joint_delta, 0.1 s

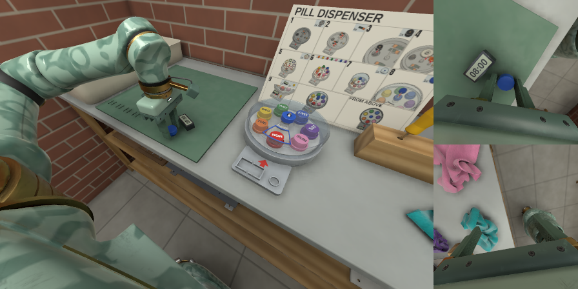R joints 43 140 -23 100 -80 110 -136, 360 -523 218, 0 0 -100, -100 -1 0, 110. L joints 103 76 -70 131 -127 126 112, 431 321 28, -1 0 -100, -98 -18 1, 38. Torso joints 127. Base. Head 32 50. Camera 238 41 330, 54 34 -77, 53 -85 0

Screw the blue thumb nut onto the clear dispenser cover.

L501499500498500502499462 B500500500
